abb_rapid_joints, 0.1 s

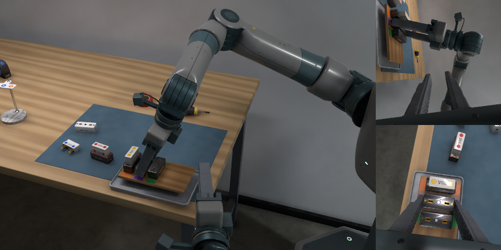R joints -61 146 66 93 90 -84 96, 713 -268 54, 30 -25 -92, -65 -76 -1, 65. L joints 68 19 -43 74 137 -75 29, 638 -49 170, -34 -94 0, 0 0 100, 31. Torso joints 446. Camera 909 549 761, -30 -76 -57, -93 36 0
T_ROB_R: MoveAbsJ [-61.2,146.4,66.0,92.9,90.4,-83.8,96.1], vmax, fine, tool0;
T_ROB_R: g_MoveTo 64.7;
T_ROB_L: MoveAbsJ [68.5,19.0,-43.3,73.8,137.2,-74.8,29.0], vmax, fine, tool0;
T_ROB_L: g_MoveTo 30.7;
Set_torso [446.0];

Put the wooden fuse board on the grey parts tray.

T_ROB_R: MoveAbsJ [-61.3,146.4,65.9,93.2,90.2,-83.6,96.5], vmax, fine, tool0;
T_ROB_R: g_MoveTo 54.6;
T_ROB_L: MoveAbsJ [68.4,19.0,-43.3,73.9,137.2,-74.8,29.0], vmax, fine, tool0;
